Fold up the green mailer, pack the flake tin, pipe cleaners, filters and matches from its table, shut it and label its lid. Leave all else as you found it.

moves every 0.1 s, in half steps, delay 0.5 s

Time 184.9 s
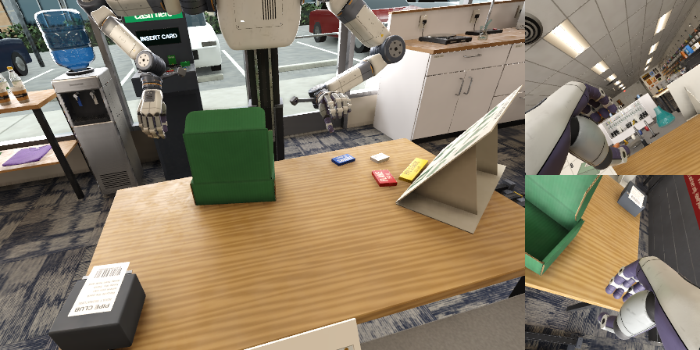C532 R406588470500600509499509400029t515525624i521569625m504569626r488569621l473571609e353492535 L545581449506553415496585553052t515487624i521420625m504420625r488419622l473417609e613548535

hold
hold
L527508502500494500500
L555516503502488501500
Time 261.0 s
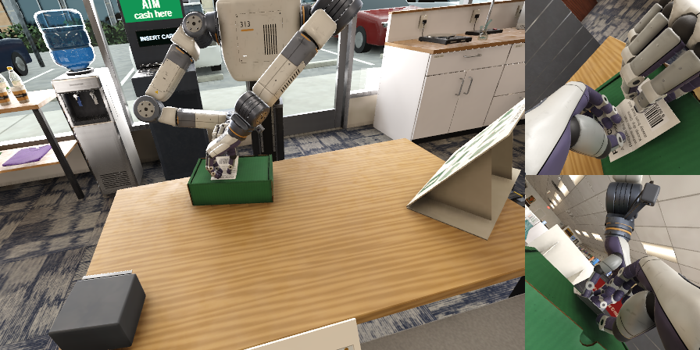C532 R462602450480554419513419443028t517521624i521565625m504565625r488564622l473567609e387578502 L461608433499600502600501498013t516467625i521440626m504440625r487438622l472437610e543506448

R499502504t501507500 Li500501500
R499502504 Lt495499499i500502500
R500502504e499506513 Lm501496502
R500502504e499508519
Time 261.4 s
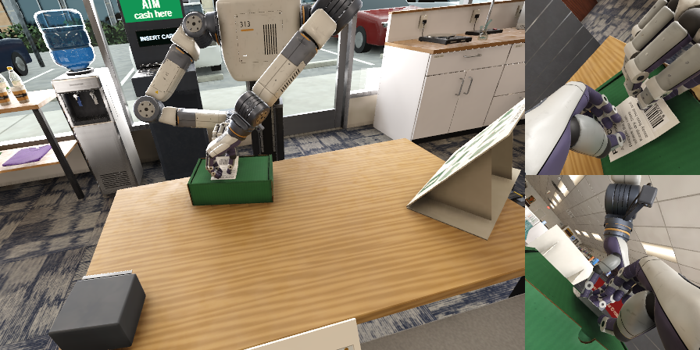C532 R462602452480554419513419443028t514522624i521565625m504565625r488565622l473568609e387578503 L461608433500600502600500498013t516467625i521438626m504440625r487438622l472437610e543506448

R499502504e498508521 Li500501500
R497500501 L502516501501502498500
R498500499 Li500501500m500495502
Lt498500500
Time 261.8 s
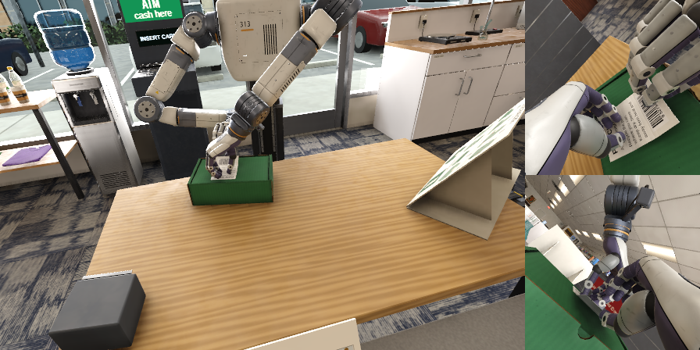C532 R462602453479554419513419443021t515529624i521565625m504565625r488565622l473568609e386579503 L461608433500600502600500498013t515467625i521438626m504440625r487438622l472437610e543506448

Lt499500500
Lt499501500i500501499
Lt500501500m499494502
R500502496
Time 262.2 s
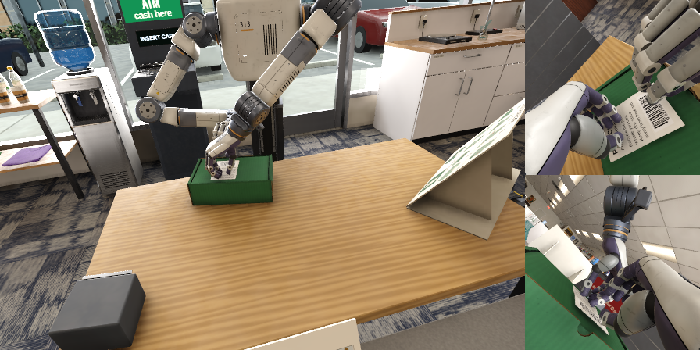C532 R462602454479554419513419443021t515529624i521565625m504565625r488565622l473568609e386580507 L461608433500600502600500498012t513466624i521439626m505440625r487438622l472437610e543506448

R498502495
Lt502501501i500498501m500496502
Lt503497500i500501500m500499501
Lt503493498i500503499m500501500
L502516501t503491498i500504499m500502500
R495500507 L501514503498500499500t502493498
R491498522 L504512501492502499500t501498500i500501500
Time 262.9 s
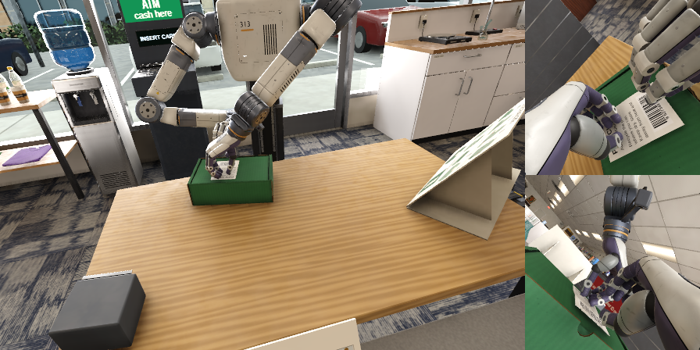C532 R462602454479554419513419443021t515529624i521565625m504565625r488565622l473568609e386580507 L461608433500600502600500497011t513466623i521440625m504439625r487438622l472437610e543506448

R474492528t500487500i500513500m500512500r500510500l500512500 L506504502492504499500e506496500
R448484522t500475500i500524500m500524500r500518501l498524499 L506494502498502499500t500509503i500495502m500497502
R432480509t500465500i500534500m500532500r500529501l499529496 L503488510504500500500i500494502m500497501
R450486502t501472500i500528500m500527501r500527501l500522494 L500488511i500496502
Rt501483499m500520499r500520499l501512495 Li500499500m500499500
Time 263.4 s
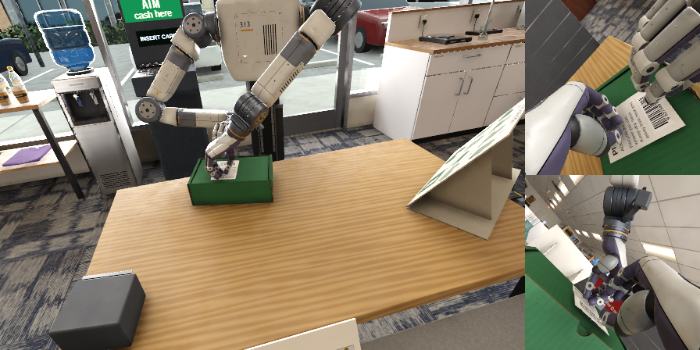C532 R461602455480554419513419443021t515529624i521565625m504565625r488565622l473568609e386580507 L460608433500600501600500497001t515459622i521443624m504442624r487438622l472437610e542506449

Rt500491498i500506499r500513498l501508496
Ri500503499r500508498 Li500501499
Rr500505499
hold
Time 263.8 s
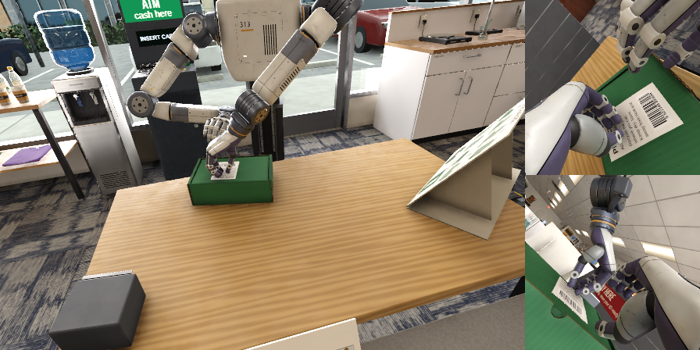C532 R452599459480555419513419442064t515508625i521587626m504586626r488583623l471590609e377574512 L461607433500600499600500496010t515465624i521440625m504440625r487438622l472437610e543505449

R497500501 L499500502
R481496499501500498500 L500500522504500500500
R455490495503498497500 L503500546509500499500e504498500
R438486493503498497500 L502500544509500499500
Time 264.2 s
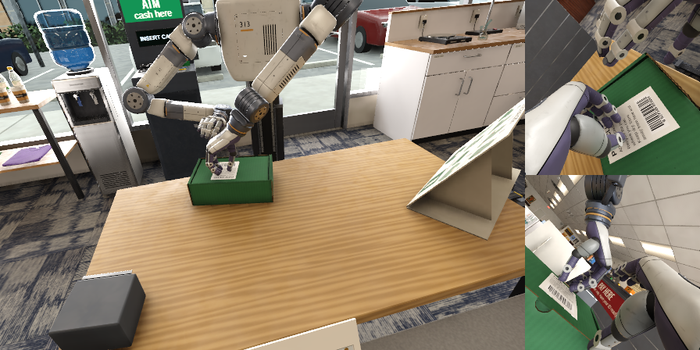C532 R450598459480555419513419443096t515489623i521604625m504606625r488605622l472603603e375571513 L461606434500600499600500496013t515467625i521439625m504439625r487438622l472437610e543504449

R432484492503498497500 L499500523
R430486487509494493500 L499506504
R425488479513490490500 L500516500
R420488474516488487500 L500518500
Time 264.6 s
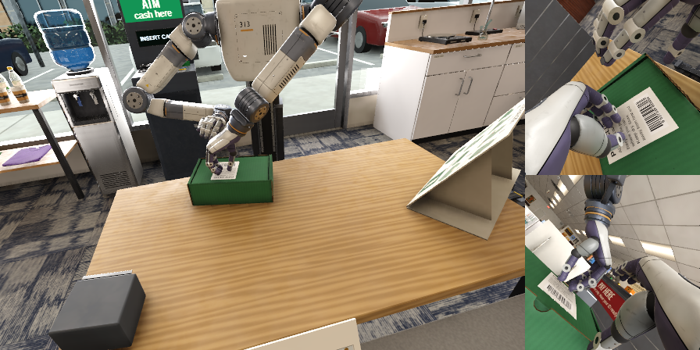C532 R448598459480555419513419442096t515488623i521606624m504606625r488607621l473603603e374570513 L461606436500600501600500496013t515467625i521439625m504439625r487438622l472437610e543503449

R422490475515490489500 L500512500
R420490474515490489500 L502512501494502500500
R419490470515490489500 L501512503485502500500t499499499
R418490469515490489500 L500504504
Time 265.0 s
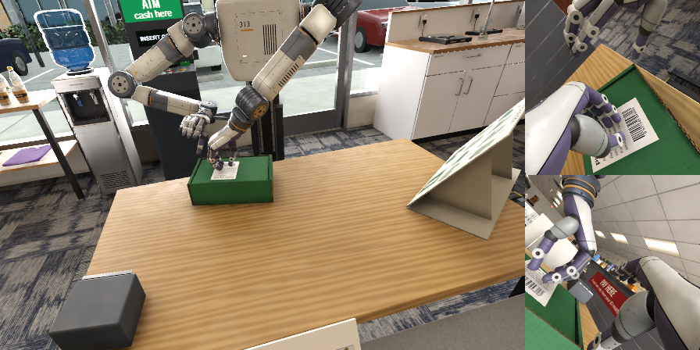C532 R434595457484559421512421439096t515487623i521606624m504606625r488607621l473603603e362555518 L461606442500600505600500496013t515467625i521439625m504439625r487438622l472437610e544503449

R419492470513490488500 L500494504497500501500e504492501
R431492474513492490500 L501486513504500501500e515496500
R449492482509494493500 L503484525506500500500
R471494493506496496500 L503492536509500499500
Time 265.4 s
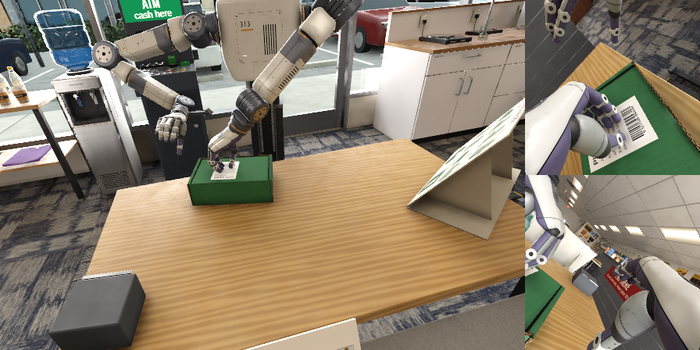C532 R418593452495568427510428432096t515487623i521606624m504606625r488607621l473603603e354531527 L461608442500600503600500496013t516467625i521439625m504439625r487438622l472437610e543504449

L502502539509500499500
L501514530
L499520513
L501518503
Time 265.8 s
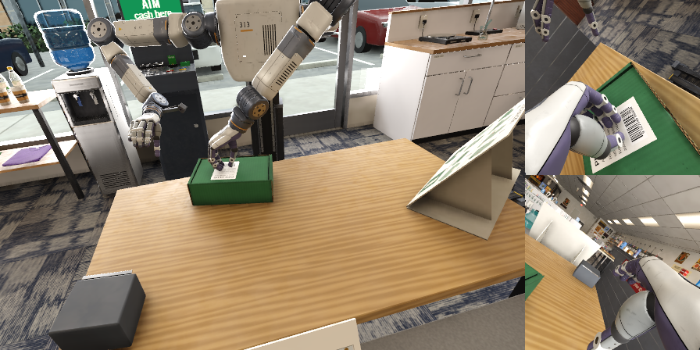C532 R402592446506575434510434425096t515487623i521606624m504606625r488607621l473603603e353515536 L461607443500600499600500495013t515467624i521439625m504439625r487438622l472437610e542501450

L501510498
L502510501496500500500
L501510503487500501500t500501501
R499502497 L501510503487500499500
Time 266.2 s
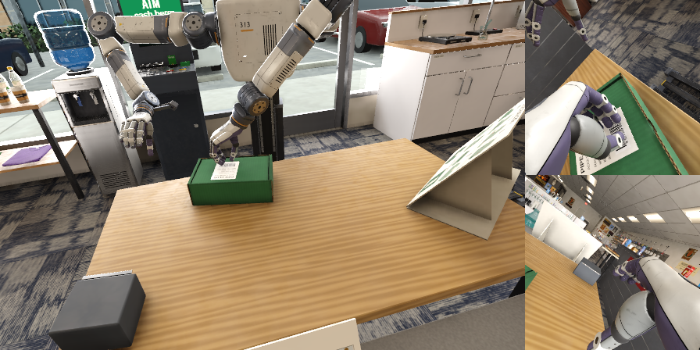C532 R398591445509577437510436424096t515487623i521606624m504606625r488607621l473603603e353512538 L462607451500600504600500495013t515467624i521439625m504439625r487438622l472437610e542499450

hold
L503510499498500499500t501502501
hold
hold
